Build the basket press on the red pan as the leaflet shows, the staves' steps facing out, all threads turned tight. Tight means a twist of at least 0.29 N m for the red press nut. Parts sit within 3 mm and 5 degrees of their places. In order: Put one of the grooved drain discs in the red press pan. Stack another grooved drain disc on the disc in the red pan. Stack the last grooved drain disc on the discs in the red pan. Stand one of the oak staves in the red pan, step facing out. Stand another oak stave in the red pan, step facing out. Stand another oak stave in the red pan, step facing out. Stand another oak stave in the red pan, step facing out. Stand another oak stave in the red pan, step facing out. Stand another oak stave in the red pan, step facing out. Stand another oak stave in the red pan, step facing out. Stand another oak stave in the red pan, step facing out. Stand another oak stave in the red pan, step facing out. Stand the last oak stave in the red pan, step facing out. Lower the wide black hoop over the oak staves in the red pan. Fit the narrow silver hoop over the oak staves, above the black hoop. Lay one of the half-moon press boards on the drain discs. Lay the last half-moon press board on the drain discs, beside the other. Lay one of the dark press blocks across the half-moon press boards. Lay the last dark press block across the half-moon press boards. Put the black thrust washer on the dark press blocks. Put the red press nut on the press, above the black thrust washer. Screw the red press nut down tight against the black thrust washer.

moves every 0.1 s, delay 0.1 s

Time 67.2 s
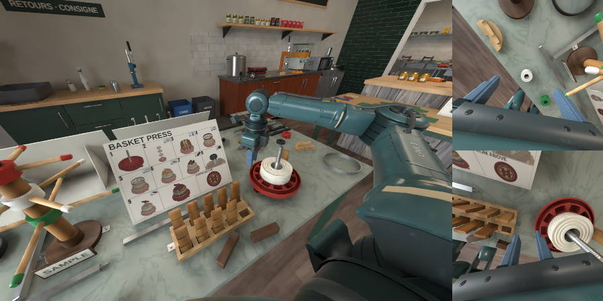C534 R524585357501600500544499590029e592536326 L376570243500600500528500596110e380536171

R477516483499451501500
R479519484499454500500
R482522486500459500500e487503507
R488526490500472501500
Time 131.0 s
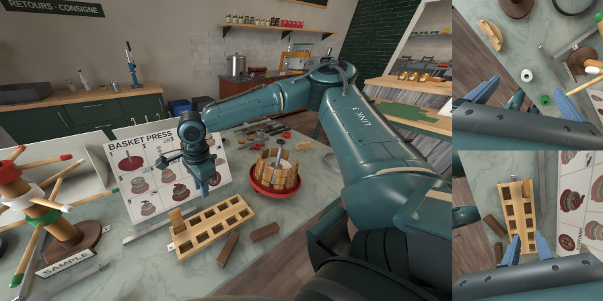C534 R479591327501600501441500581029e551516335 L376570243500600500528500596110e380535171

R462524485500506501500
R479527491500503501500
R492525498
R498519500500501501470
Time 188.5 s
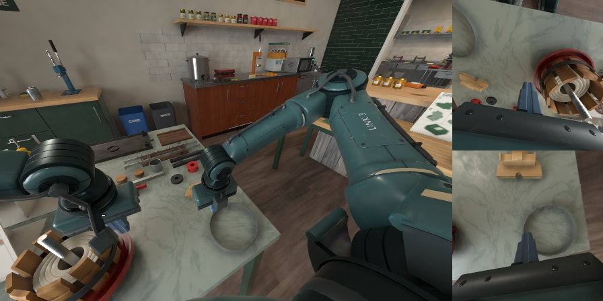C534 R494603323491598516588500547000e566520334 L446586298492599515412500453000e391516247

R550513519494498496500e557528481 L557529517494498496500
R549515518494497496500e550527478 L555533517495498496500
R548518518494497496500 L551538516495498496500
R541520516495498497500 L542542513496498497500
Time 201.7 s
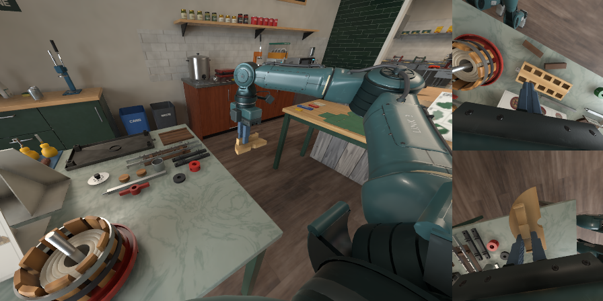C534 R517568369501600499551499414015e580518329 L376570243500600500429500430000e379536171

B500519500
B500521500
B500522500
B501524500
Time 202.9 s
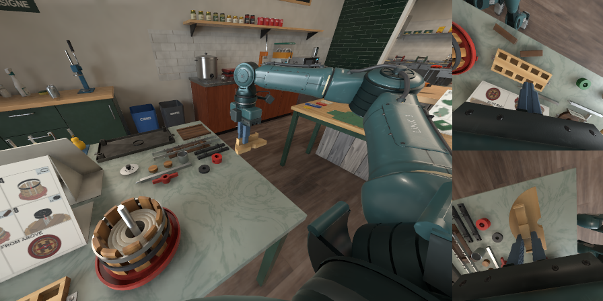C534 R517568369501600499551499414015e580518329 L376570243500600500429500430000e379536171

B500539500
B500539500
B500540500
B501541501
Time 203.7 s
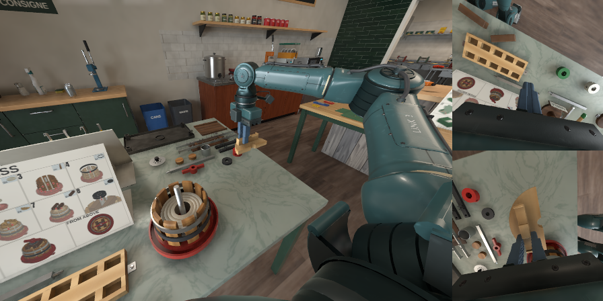C534 R517568369501600499551499414015e580518329 L376570243500600500429500430000e379536171

B501541500
B501540500
B500539500
B500538500
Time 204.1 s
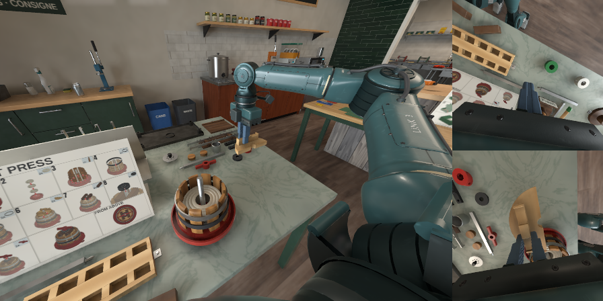C534 R517568369501600499551499414015e580518329 L377570243500600500429500430000e379536171

B500538500
B501537501
R500500500 B500536501
B500534500
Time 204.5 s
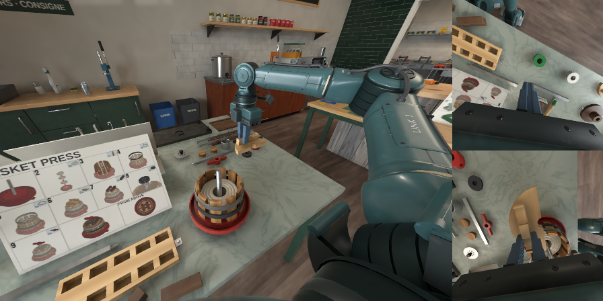C534 R517568369501600499551499414015e580518329 L376570243500600500429500430000e379536171

B500533500
B501530500
B501529500
B500527500
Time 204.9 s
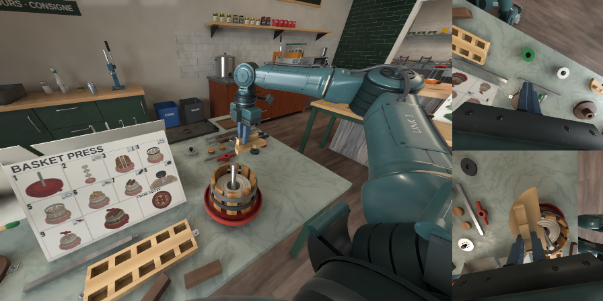C534 R517568369501600499551499414015e579518328 L376570243500600500429500430000e378536171

L500500500 B500525500
B500523500
B500521500
B500519500
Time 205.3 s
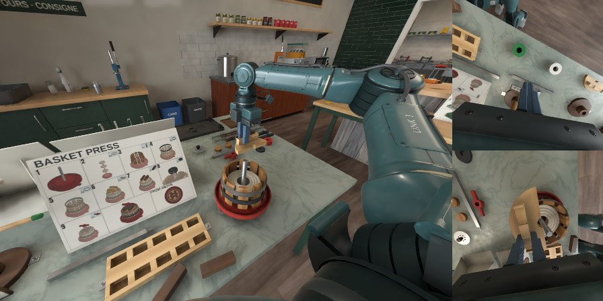C534 R517568369501600499551499414015e579518328 L376570243500600500429500430000e378536171

B500517500
B500514500
B500511500
B500509500
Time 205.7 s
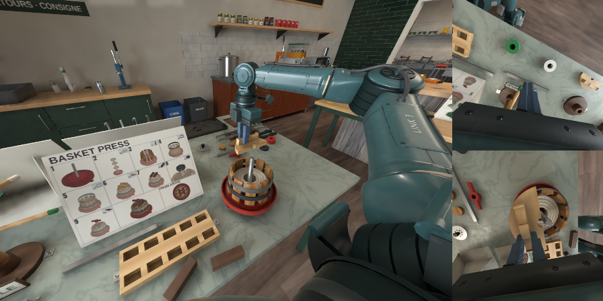C534 R517568369501600499551499414015e580518328 L377570243500600500429500430000e379536171

B500507500
hold
hold
hold
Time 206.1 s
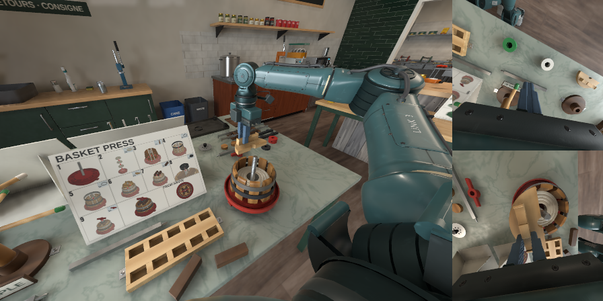C534 R517568369501600499551499414015e580518329 L377570243500600500429500430000e379536172

R500507500
R499514500
R499525500
R500533500500499500500
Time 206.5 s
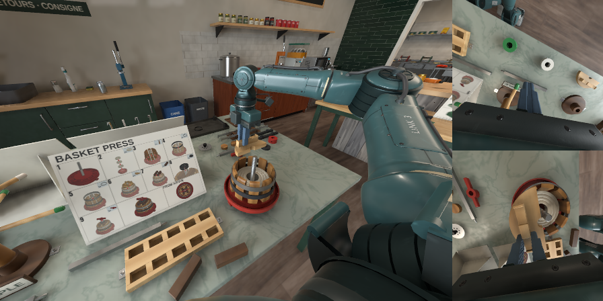C534 R517570369501600499551499414015e580519329 L376570243500600500429500430000e379536172

R500530500
R500521500
R499510499
R500503500
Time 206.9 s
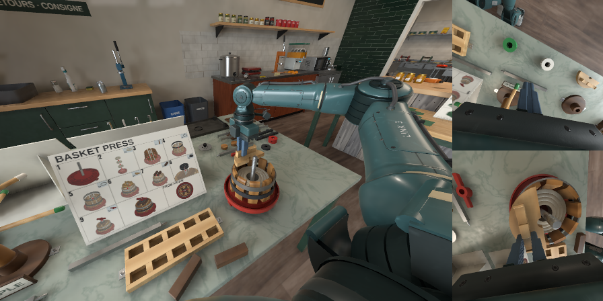C534 R517582369501600499552499414015e580523330 L376570243500600500429500430000e379536171

hold
hold
hold
R503500493500501501500
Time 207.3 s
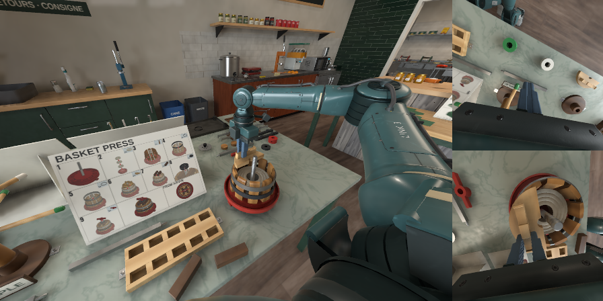C534 R517584369501600499552499414015e580524330 L376570243500600500429500430000e379536172

R506501488
R506506489
R503512493e504501498
R501518496
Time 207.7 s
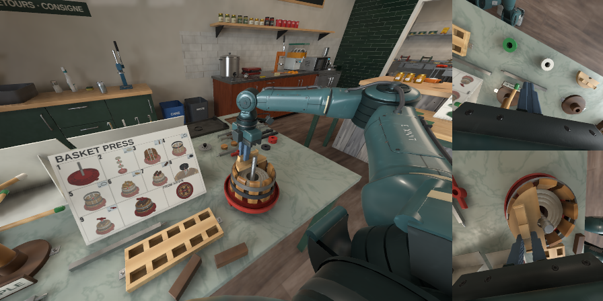C534 R519586365500600500551500414015e584525329 L376570243500600500429500430000e379536172

R501520498
R501522499
R500520500
R500515500
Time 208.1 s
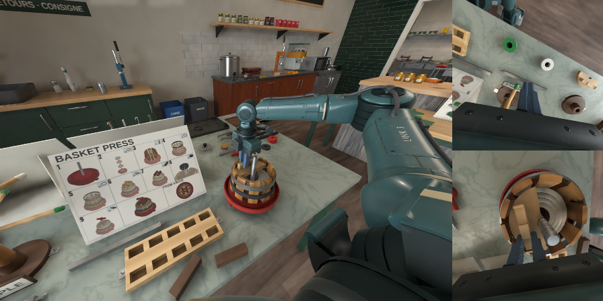C534 R519594364500600499551499414015e584527329 L376570243500600500429500430000e379536172

R500509500500500500510
hold
R500501500
hold
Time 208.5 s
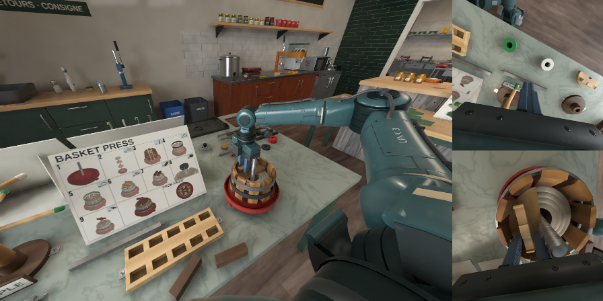C534 R519598364500600499551499414025e584528330 L376570243500600500429500430000e379536172

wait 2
R500493500 L494503495500497500500
R500484500 L486507489500492500500
R500475500 L476513480500486500500
R500470500e501488497 L467517474500482500534
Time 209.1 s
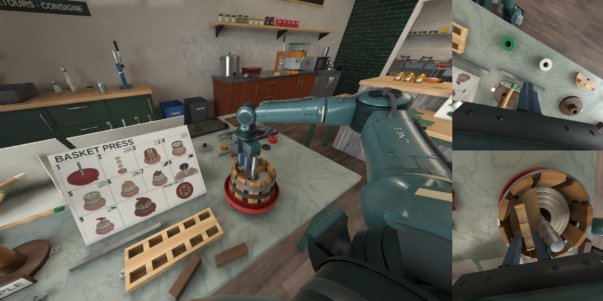C534 R519595364500600499551499414025e584527329 L374571241500600500433500426000e380538170

R500463500 L460521468500478500500
R500462500 L456524465500475500500
R500470500 L454525463500474501500
R500480501 L454525463500475501500e509510488
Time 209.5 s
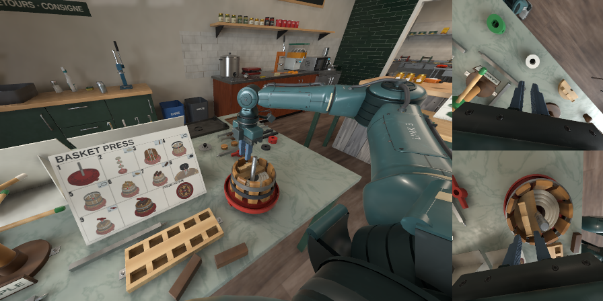C534 R519580364500600499551500414025e585523328 L358580228501600500459501409019e385544161

R500490500 L453526463500474501500e507509491
L454526464500474501500e503504496
L454526464499475501500
L454528464499475500500
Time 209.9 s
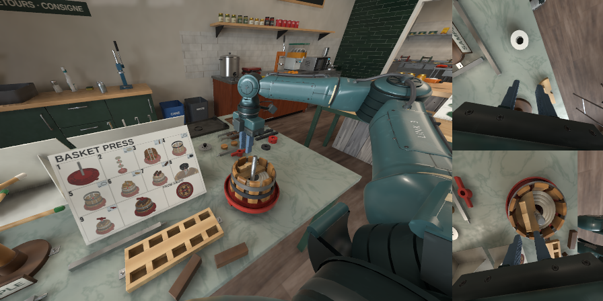C534 R519575364500600499551499414025e585521328 L339591212500600501495501400034e388547157

L455530466500475501500
L457532467500476501500
L462534471500479501500
L469533477500484501500
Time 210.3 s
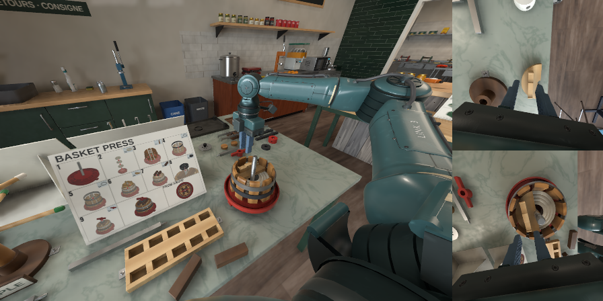C534 R519575364500600499551499414025e585521327 L322602199501600500527500404034e385544161

L480528486500489501500
L490521494
L496512500500499501500
hold
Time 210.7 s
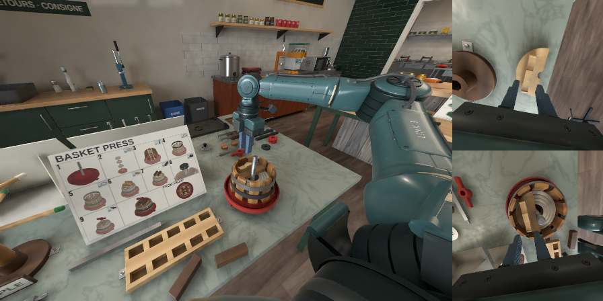C534 R519575364500600499551499414025e585521328 L311615190501600500547500412034e381542169

L500500501500500501500
L500500501
hold
hold
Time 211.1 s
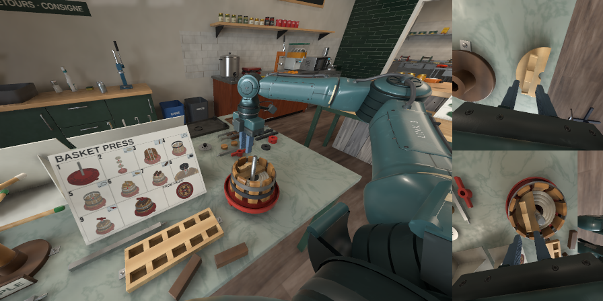C534 R519575364500600499551499414025e584521327 L311617190500600500547500412034e380542169

hold
L498508499
L496516498
L497518499499501500500
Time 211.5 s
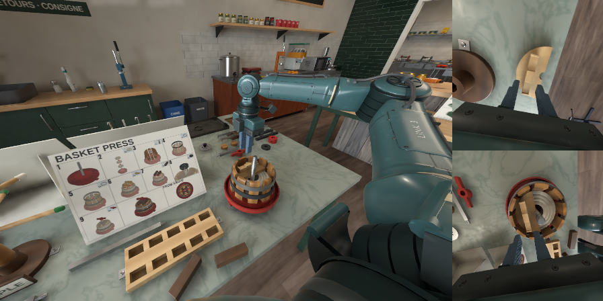C534 R519575364500600499551499414025e584521328 L310619190500600500547500412034e380542170

L499515499499501500466
L500510500500500500500
L500505500
hold
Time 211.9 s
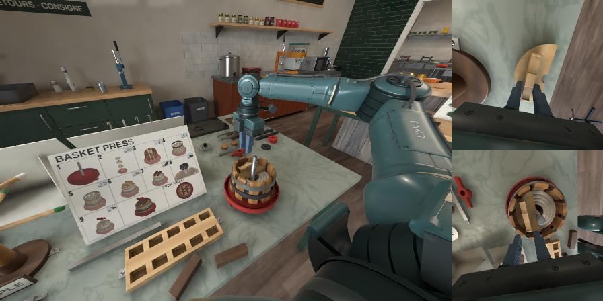C534 R519575364500600499551499414025e584521328 L310624189500600500547500411018e378543174

hold
hold
hold
L500491500500501500500
L502480502500502500500
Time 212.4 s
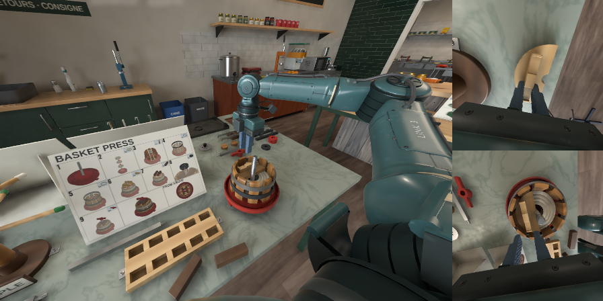C534 R519575364500600499551499414025e585521328 L310624189500600499546499411015e378543174

L510468508500508500500
L518461515500515500500
L528458523500524499500
L536460529500531499500
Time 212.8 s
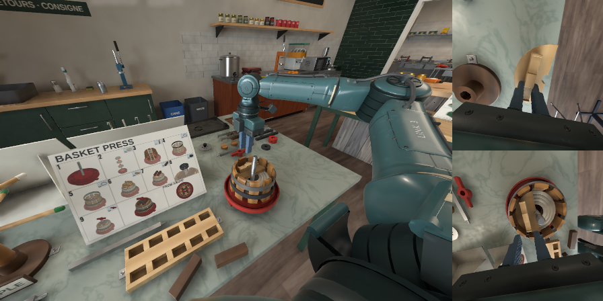C534 R519575364500600499551499414025e584521328 L315610194499600500532500405015e382543166

L540465533500536499500
L543469536500538499500
L546473538500540499500
L547476538500540499500
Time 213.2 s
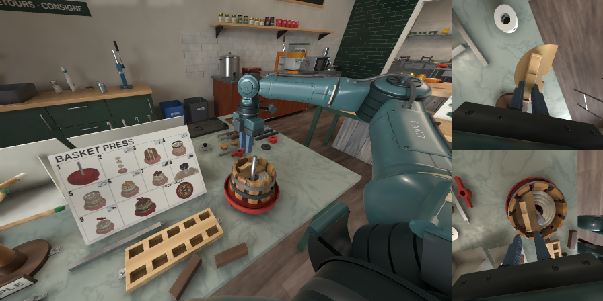C534 R519575364500600499551499414025e584521328 L332595208499600499480499402015e387544158

L547479538500541498500
L548480539500542498500
L549482540500542498500
L550483540500542498500
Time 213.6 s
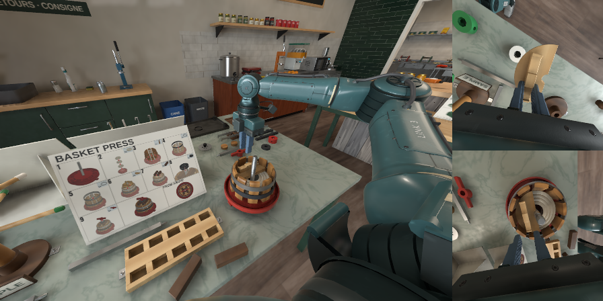C534 R519575364500600499551499414025e584521328 L351586224499600499428499430015e387543158

L550484541500543498500
L549484540500542499500
L549484540500543499500
Re500500500 L549485540500542499500e485482536
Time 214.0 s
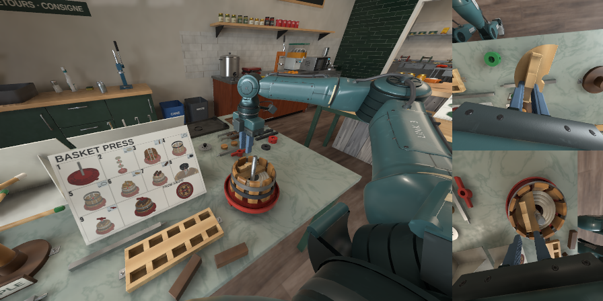C534 R519575364500600499551499414025e584521328 L372579241498600500401498485015e381540167

L549485540500542499500
L548484540500542499500
L548486540500542499500
L547487538500541499500
